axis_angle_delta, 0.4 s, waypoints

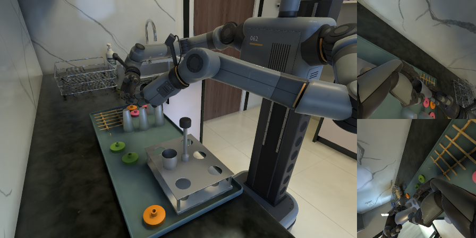R 596 -214 173, 10 97 22, 54 13 -83, 40, tips 17 18 123, 26 74 125, 6 75 125, -13 41 61. L 598 -103 203, -10 -95 -31, -84 -9 54, 34, tips 17 -19 123, 26 -69 125, 6 -70 125, -13 -41 58. Base. Camera 851 462 428, -49 -73 -48, -82 57 -2

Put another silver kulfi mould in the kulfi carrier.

right position: 1.0 -1.2 -1.3; rotation: -0.99 -0.06 0.14 31.7; gripper: 4.4; thumb: 0.0 -0.2 0.1; index: 0.0 0.2 0.0; middle: 0.0 0.2 0.0; ring: 0.0 -0.1 0.5
left position: -7.0 5.6 -0.1; rotation: 0.68 0.67 0.30 33.7; gripper: 1.8; thumb: 0.1 -1.6 -0.3; index: -0.1 0.8 -0.2; middle: 0.0 0.9 -0.3; ring: 0.0 -0.1 -0.2
base: 0.0 0.0 0.0
